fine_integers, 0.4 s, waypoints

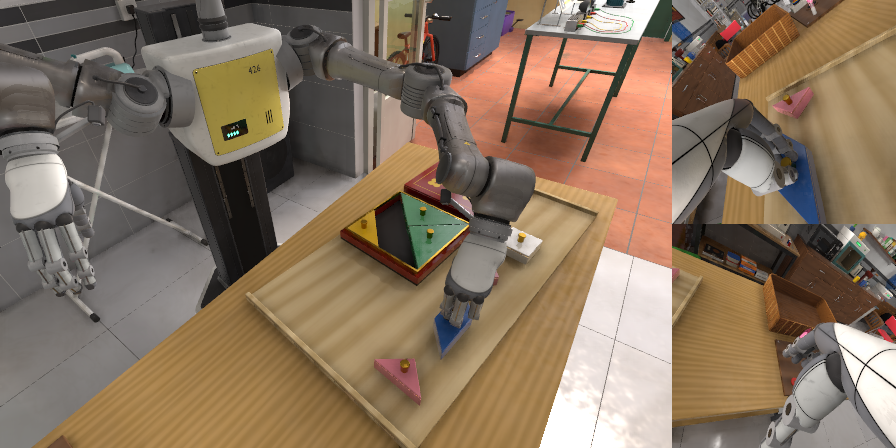R 414 -456 241, 0 0 -100, 93 -37 0, 104, tips 9 -10 133, 25 112 135, 6 113 135, -11 113 131. L 789 -28 61, 0 0 -100, -31 95 0, 5, tips 16 -38 134, 26 -59 136, 7 -59 135, -11 -45 64. Camera 976 -447 609, -59 50 -63, 67 74 -5
41439,-45598,24148,-25951,-17646,57,10370,876,-997,13307,2486,11225,13492,649,11269,13534,-1136,11309,13134,78881,-2766,6055,-4883,30985,6,501,1639,-3762,13446,2620,-5876,13607,653,-5891,13504,-1095,-4506,6389

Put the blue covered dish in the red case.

41407,-45595,24166,-25953,-17652,49,10370,877,-993,13308,2491,11221,13493,655,11266,13535,-1140,11305,13136,74075,52,11219,-4891,30995,21,0,1639,-4562,13246,2507,-5337,13424,646,-5706,13410,-1094,-4507,6334
